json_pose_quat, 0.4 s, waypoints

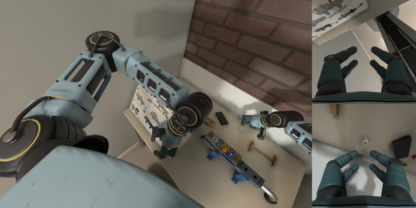R 650 -278 916, 42 7 -91, -16 99 0, 26, tips 18 -21 131, 19 21 131, -19 21 131, -19 -20 131. L 233 89 1082, -23 25 -94, -72 -69 -1, 30, tips 18 23 131, 19 -23 131, -19 -23 131, -19 23 131. Base. Camera 119 37 1497, 52 31 -80, 50 -86 0
{"right": {"position": [0.650, -0.278, 0.916], "rotation": [0.216, -0.079, 0.973, 0.020], "gripper": 0.026, "thumb": [0.018, -0.021, 0.131], "index": [0.019, 0.021, 0.131], "middle": [-0.019, 0.021, 0.131], "ring": [-0.019, -0.020, 0.131]}, "left": {"position": [0.233, 0.089, 1.082], "rotation": [0.071, -0.906, 0.385, 0.159], "gripper": 0.030, "thumb": [0.018, 0.023, 0.131], "index": [0.019, -0.023, 0.131], "middle": [-0.019, -0.023, 0.131], "ring": [-0.019, 0.023, 0.131]}, "base": [0.000, 0.000, 0.000]}

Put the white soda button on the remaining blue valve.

{"right": {"position": [0.651, -0.275, 0.871], "rotation": [0.217, -0.075, 0.973, 0.015]}, "left": {"thumb": [0.018, 0.023, 0.132], "middle": [-0.019, -0.022, 0.130]}}
